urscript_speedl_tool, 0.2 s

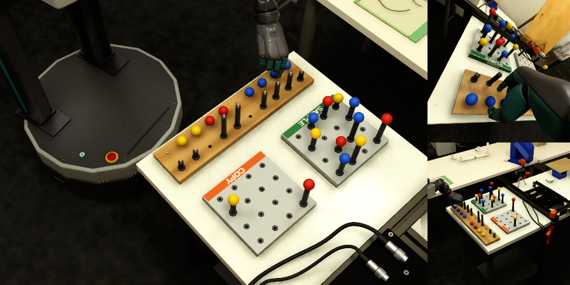R 158 1174 978, 0 100 0, 27 0 -96, 21, tips 15 20 122, 15 75 123, 6 36 87, -9 32 78, -19 32 70. Base. Camera 1239, -1 85 53, 100 1 0

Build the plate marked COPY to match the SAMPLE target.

speedl(in_tool([-0.003, -0.002, 0.067, 0.00, 0.00, 0.00]), a=5)
rq_move(211)
set_thumb([-0.001, 0.026, 0.000])
set_index([0.000, -0.017, 0.000])
set_middle([0.000, 0.000, 0.000])
set_ring([0.000, 0.000, 0.000])
set_little([0.000, 0.000, 0.000])
set_base([0.000, 0.000, 0.00])
